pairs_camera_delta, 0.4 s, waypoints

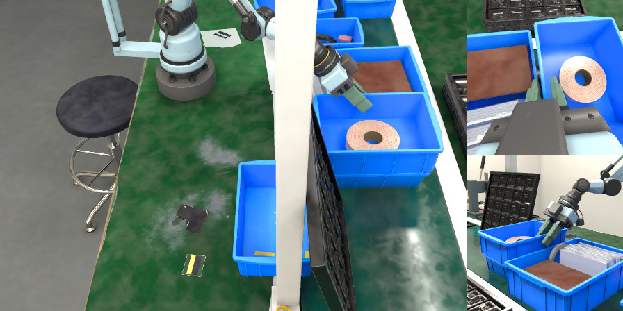R 288 -121 1203, 71 58 40, -4 60 -80, 24. Camera 927, -6 -68 -73

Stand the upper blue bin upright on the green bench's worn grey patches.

grip=-24
